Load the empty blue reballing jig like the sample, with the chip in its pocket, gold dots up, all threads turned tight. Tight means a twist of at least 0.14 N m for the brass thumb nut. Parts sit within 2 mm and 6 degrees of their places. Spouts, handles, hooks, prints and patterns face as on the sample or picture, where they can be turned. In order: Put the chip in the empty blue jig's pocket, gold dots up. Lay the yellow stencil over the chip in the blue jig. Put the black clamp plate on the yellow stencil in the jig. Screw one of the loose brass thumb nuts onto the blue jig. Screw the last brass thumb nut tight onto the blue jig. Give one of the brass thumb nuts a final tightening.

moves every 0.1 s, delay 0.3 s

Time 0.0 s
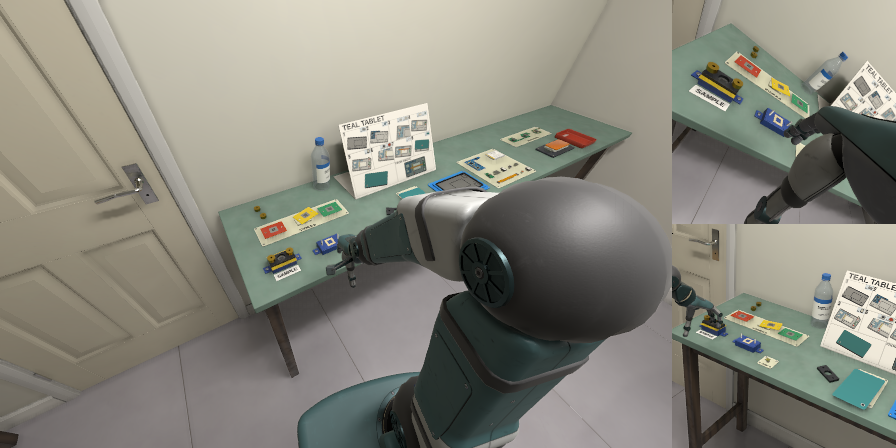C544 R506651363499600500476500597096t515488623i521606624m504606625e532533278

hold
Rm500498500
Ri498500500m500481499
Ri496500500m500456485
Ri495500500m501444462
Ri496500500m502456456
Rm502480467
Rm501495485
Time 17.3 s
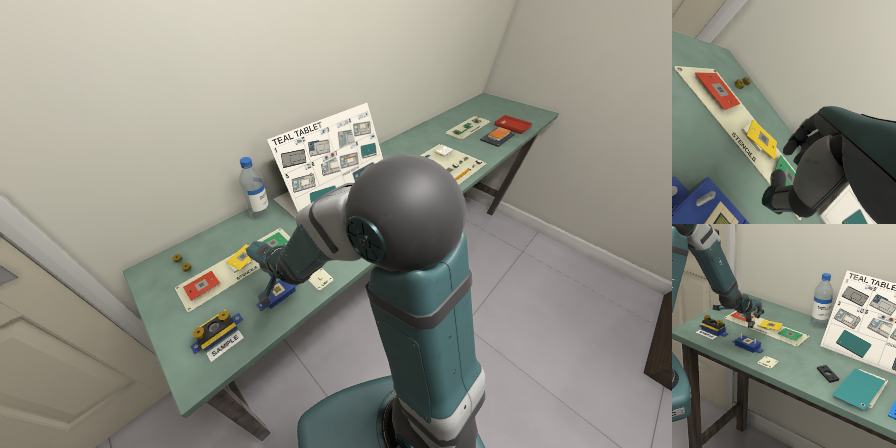C544 R444652368485593533427467560013t517527607i517566608m506544574e511541297

R466511530497496492500
R474510523497497493500
R485506513498499496500
R495502504499500499500
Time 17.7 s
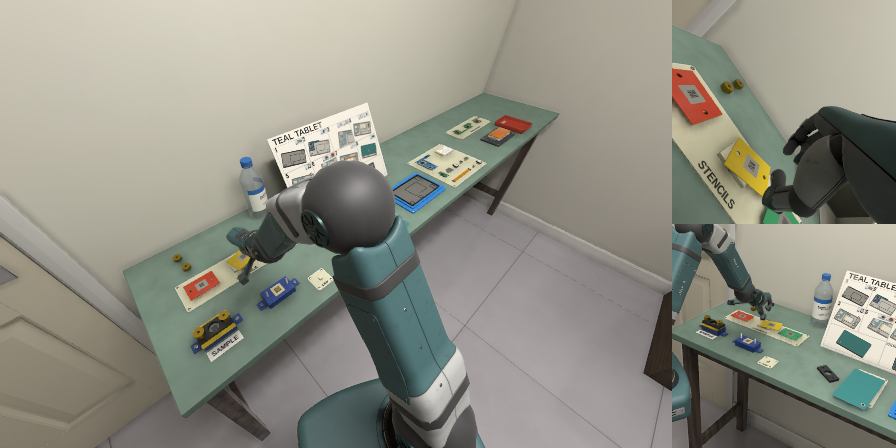C545 R428655382490594533422472555013t517527607i517566608m506544574e500549307

hold
hold
hold
Rt501498503i499504505
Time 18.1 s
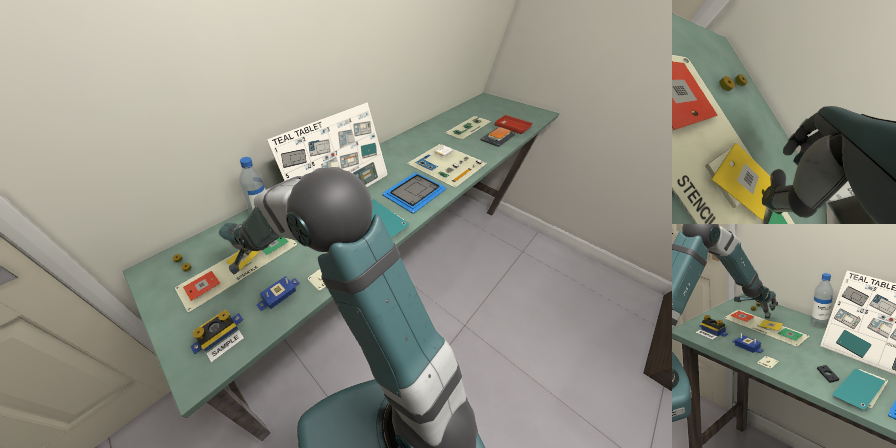C544 R424657385493595531420476555013t517527607i517566608m506544574e497552310

Rt501488513i498516514
Rt500474518i498530516
Rt499467513i499533509
Rt497472504i500522502
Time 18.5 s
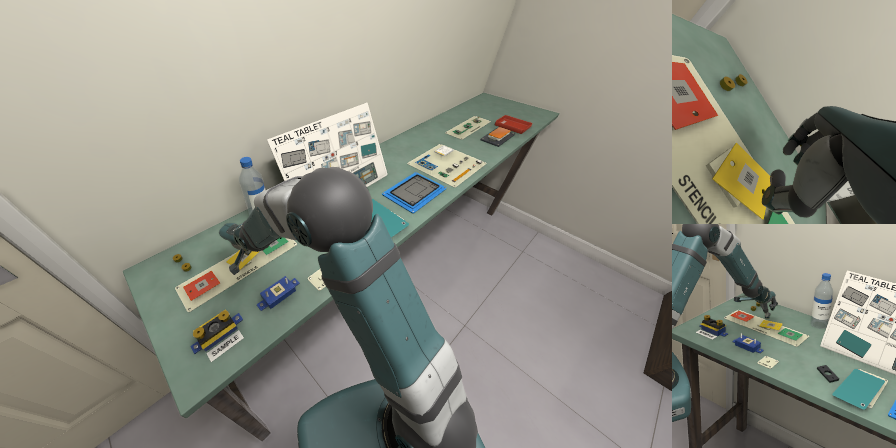C544 R424657385493595531420476555018t518524611i516572614m506544574e497552310

Rt498484499i501511499
Ri500503500
Ri500501500
Rt500499500
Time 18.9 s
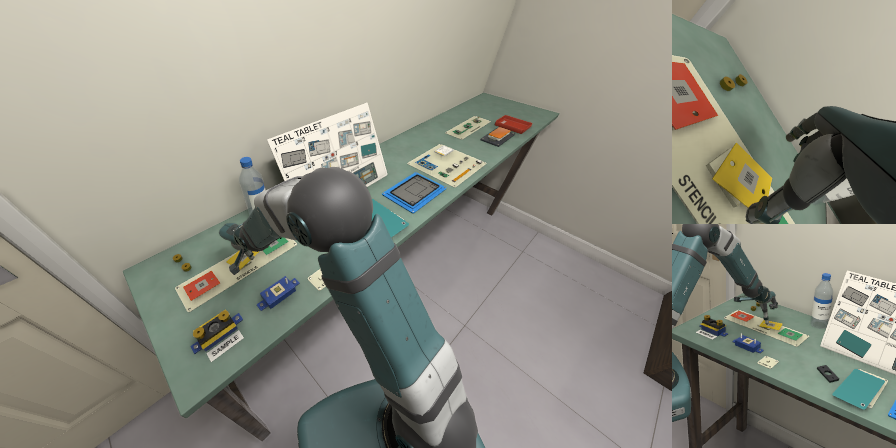C544 R425657385493595531420476555069t516491623i515605624m506544574e497552310

R500501501500500499500t500509501i500495501
R504508507497499494500
R509516513495498488500i500495501
R511521515493497486500t500504501i500494501
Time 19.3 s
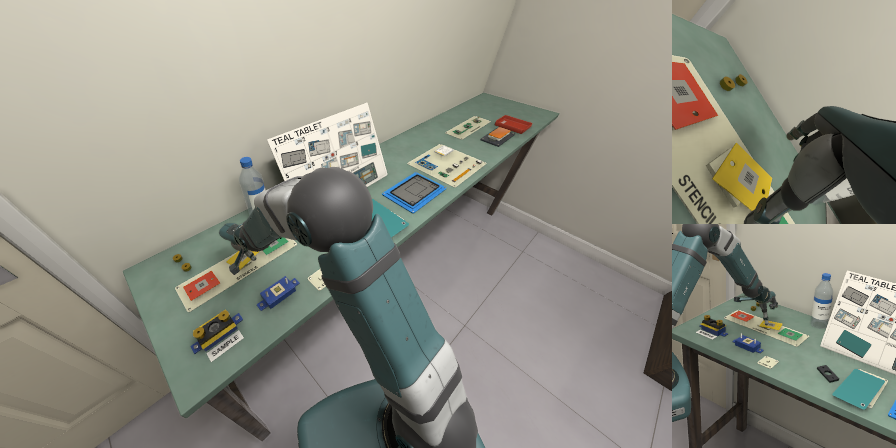C544 R424657386493595531420476555070t515489623i515604624m506544574e497552310

R510521514493497487500t500511502i500486502m500500498
R507518509495498492500t499500500i500497500m500499500
R504514504497501497500t500498499m500500501
R504508499495507502500m500500501
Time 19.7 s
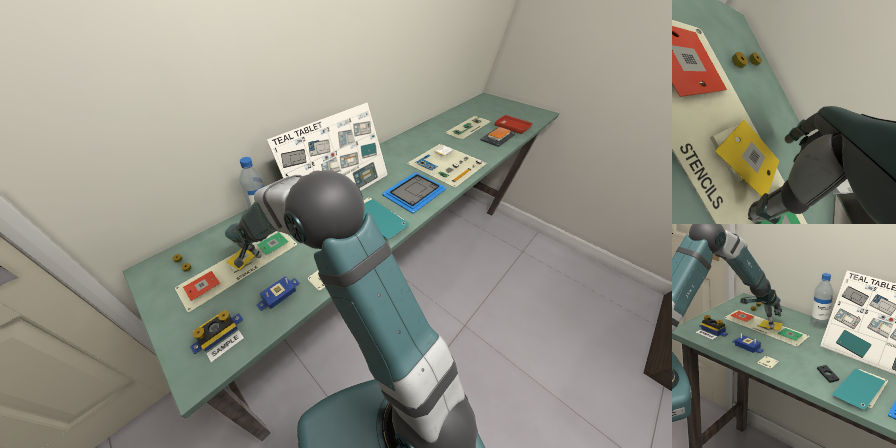C544 R429665391510597522415497553055t515499625i515595626m506544574e495558316

R506502496493512505500
R508500495492514507500t500499500
R507499495493514507500
R501499494494510505500
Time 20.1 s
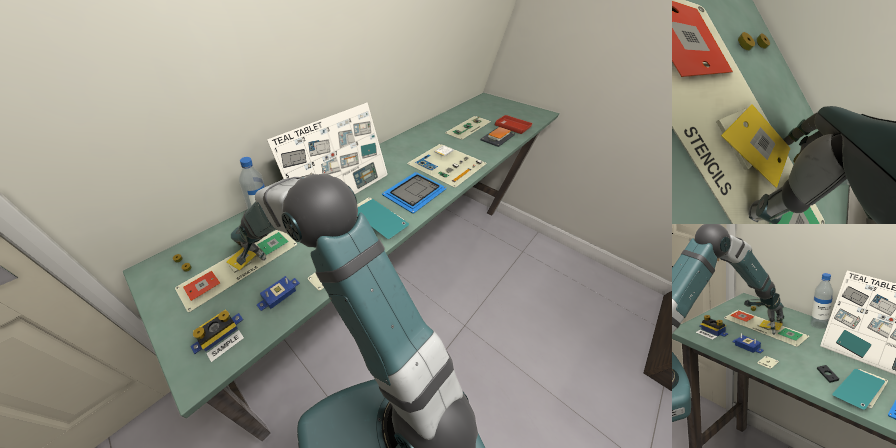C544 R431669391511599513420500561057t516498624i515596625m506544574e494559318

R493500493496506504500
R486501490497502503500
R484501487498500502500
R489500490
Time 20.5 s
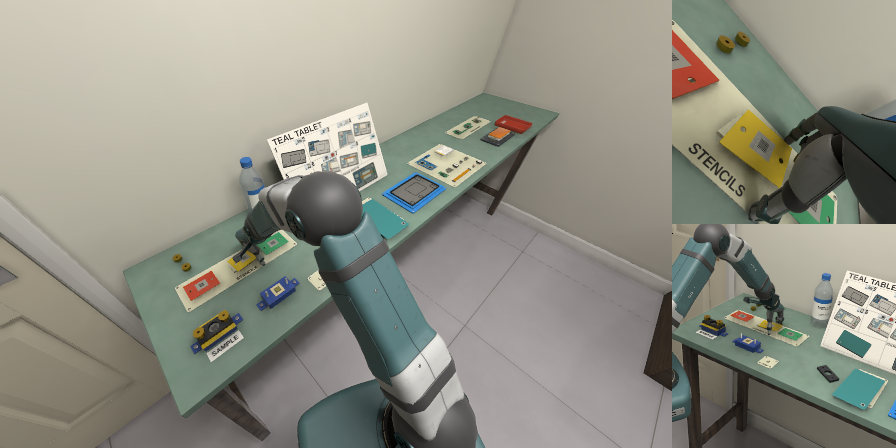C544 R432669388504600504430500572057t515497624i515596625m506544574e495558317

hold
hold
hold
R498500500502495498500t500512500i500487500
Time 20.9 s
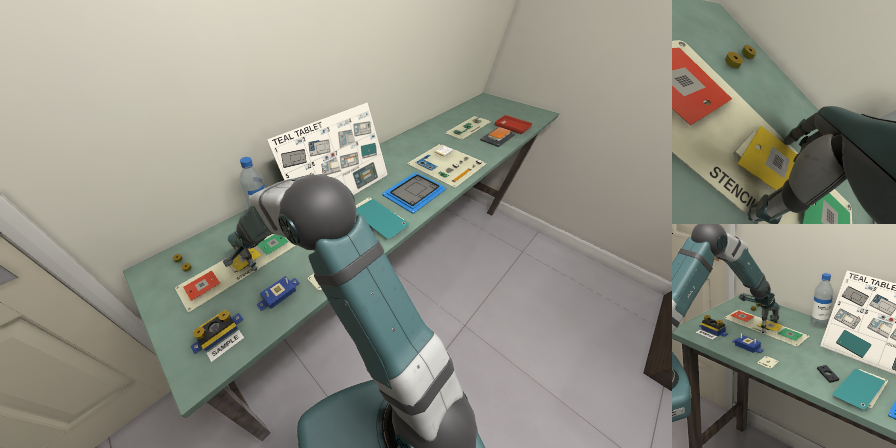C544 R427669384502600501431500572057t515497624i515596625m506544574e493559316

R498500500505491496500
R499500500504493496500t500511500i500488500
Rt500510500i500495500
Rt500504500i500495500
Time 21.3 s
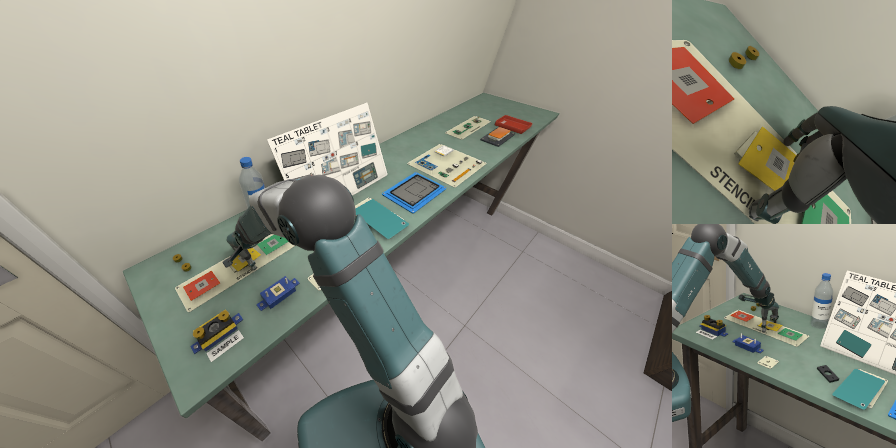C544 R426669384504600505426500567045t515505625i515586625m506544574e493559315

R500500500500500500500t500499500i500498500
R500499500t500500499i500496500m500500498
R500494500t500501500m500500497
R500486500501500501500t500504500m500500497
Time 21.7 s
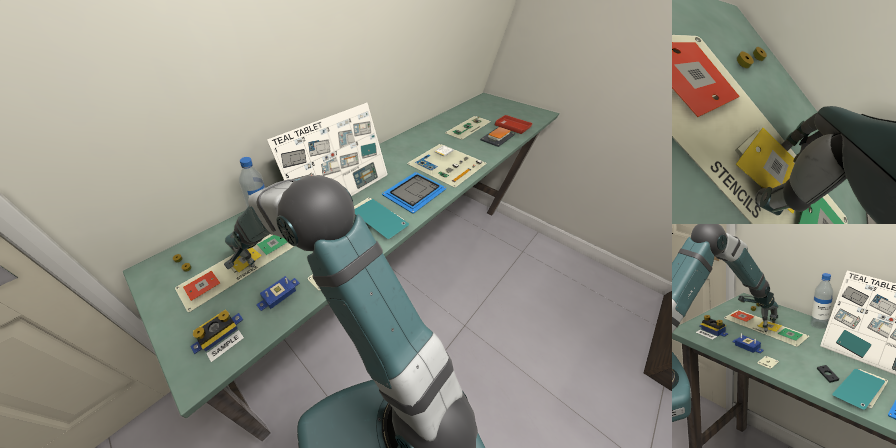C544 R426669384506600506424500565038t515510625i515583625m506544574e493559315

R501476499503500503500i500497500m500500497
R504470496504500504500
R515471486504502505500t500504500
R526477476504503507500i500496500m500500499
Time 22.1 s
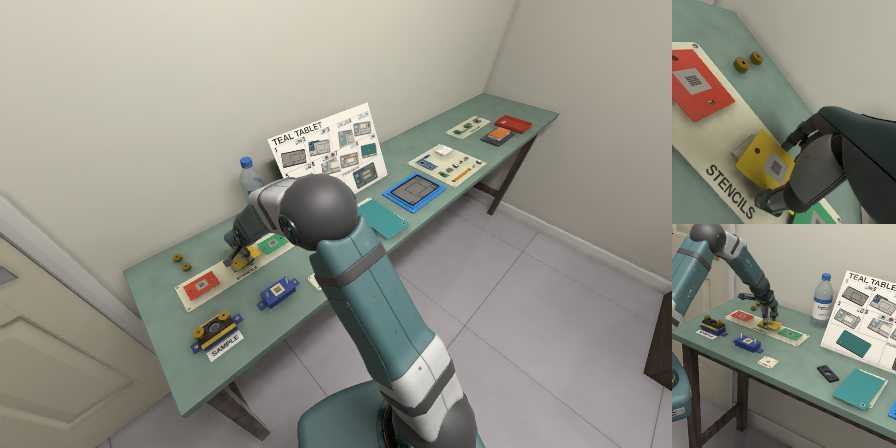C544 R426665384505600507424499565038t515509624i515581625m506544571e494557314

R534484468504503507500
R537491465502503505500
R538495464498504502500
R538497465494504499500
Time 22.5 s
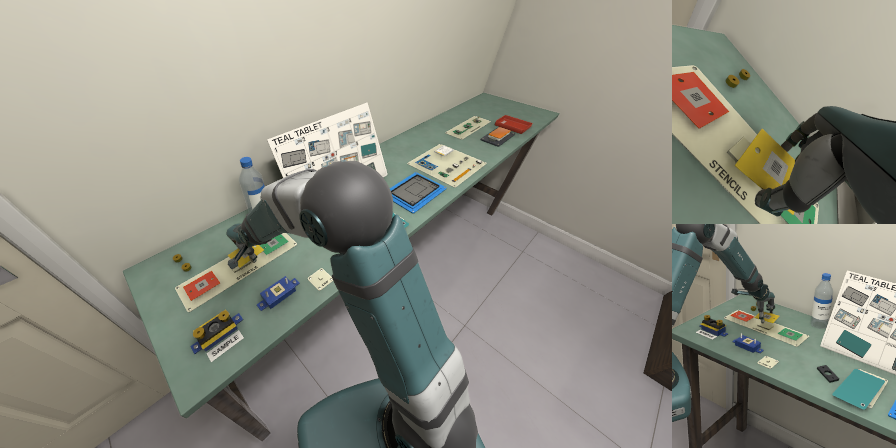C544 R435653375495599515428486567038t515509624i515581625m506544569e505545303

R536500466491504495500
R532504470489503493500
R521512481491502494500
R510519492495501496500
